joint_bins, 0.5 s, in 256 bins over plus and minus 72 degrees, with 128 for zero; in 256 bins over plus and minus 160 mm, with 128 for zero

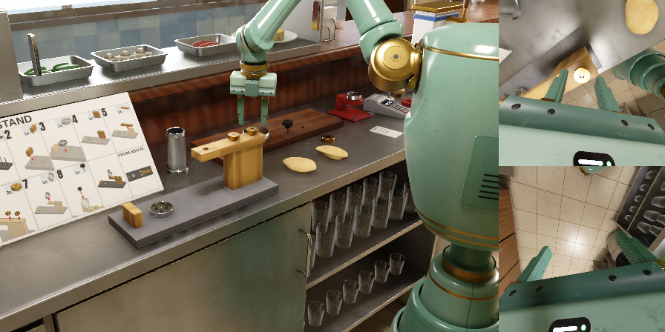R joints 4 137 5 126 154 -78 63, 335 -339 1183, 0 0 -100, 22 98 0, 110. L joints 150 23 87 126 40 54 -147, 68 570 1095, 1 2 -100, 7 -100 -2, 46. Torso joints 380. Base. Camera -1147 356 1557, 89 16 -43, 18 -98 1

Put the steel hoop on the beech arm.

128 128 128 128 128 128 128 255 98 112 127 123 140 171 211 108 128 128 128 128
